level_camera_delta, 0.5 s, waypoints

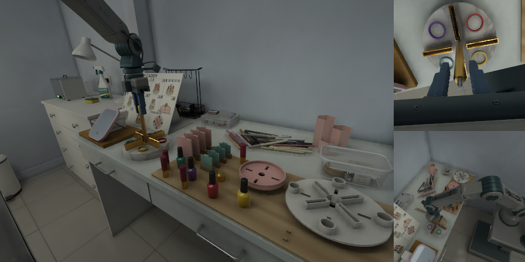R -223 184 696, 0 100 0, 65 0 -76, 28. Base. Camera 349, -2 37 93, 100 7 0

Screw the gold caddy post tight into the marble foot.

R500499500500481500500 B500500500
